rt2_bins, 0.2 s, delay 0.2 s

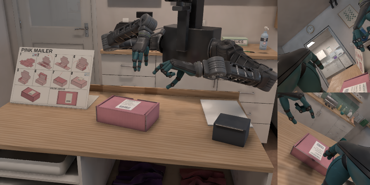R 522 -2 204, 1 0 -100, 98 20 1, 96, tips 15 -10 123, 24 104 125, 6 105 126, -10 40 66. L 646 188 204, 40 -62 -68, -39 55 -74, 47, tips 15 -4 124, 15 -89 126, 7 -43 74, -10 -41 66. Base. Camera 1608 750 547, -77 -54 -34, -58 82 0

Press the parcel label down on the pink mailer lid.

0 128 128 128 128 128 128 0 128 128 128 128 128 128 128 128 128 128 128 128 129 128 128 128 128 128 130 128 128 128 128 128 128 128 128 128 128 128 128 128 128 128
